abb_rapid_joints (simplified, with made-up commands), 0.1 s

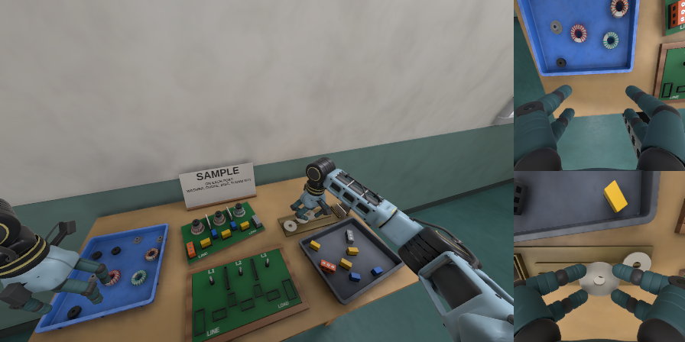R joints 51 43 -46 85 60 -100 -68, 530 -292 60, 1 -1 -100, -11 99 -1, 27, tips 19 -21 109, 19 22 109, -19 22 109, -19 -22 109. L joints 133 88 -125 132 -84 95 -47, 347 323 176, 0 0 -100, 0 -100 0, 71, tips 19 42 131, 19 -44 131, -19 -44 131, -19 44 131. Torso joints 650. Base. Camera 139 -16 587, 80 -15 -58, -19 -98 0
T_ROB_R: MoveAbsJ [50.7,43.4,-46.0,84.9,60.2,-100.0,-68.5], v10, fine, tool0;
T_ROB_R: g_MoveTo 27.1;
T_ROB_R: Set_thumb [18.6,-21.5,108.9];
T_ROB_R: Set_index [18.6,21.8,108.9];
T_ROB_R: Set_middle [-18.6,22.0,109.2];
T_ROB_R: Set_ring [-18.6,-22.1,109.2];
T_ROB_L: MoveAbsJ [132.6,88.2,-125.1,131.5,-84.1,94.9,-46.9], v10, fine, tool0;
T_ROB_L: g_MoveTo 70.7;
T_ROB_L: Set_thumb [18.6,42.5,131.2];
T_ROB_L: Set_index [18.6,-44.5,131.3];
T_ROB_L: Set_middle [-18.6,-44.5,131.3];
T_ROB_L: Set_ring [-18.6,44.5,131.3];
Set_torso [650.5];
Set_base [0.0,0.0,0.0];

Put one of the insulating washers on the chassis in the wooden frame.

T_ROB_R: MoveAbsJ [49.8,40.2,-48.3,93.4,60.3,-102.8,-57.7], v400, fine, tool0;
T_ROB_R: g_MoveTo 12.1;
T_ROB_R: Set_thumb [18.6,-17.6,106.9];
T_ROB_R: Set_index [18.6,14.9,104.9];
T_ROB_R: Set_middle [-18.6,14.1,105.2];
T_ROB_R: Set_ring [-18.6,-15.0,105.1];
T_ROB_L: g_MoveTo 50.3;
T_ROB_L: Set_thumb [18.6,31.3,131.2];
T_ROB_L: Set_index [18.6,-33.4,131.3];
T_ROB_L: Set_middle [-18.6,-33.4,131.3];
T_ROB_L: Set_ring [-18.6,33.4,131.3];
Set_base [0.0,0.1,0.0];
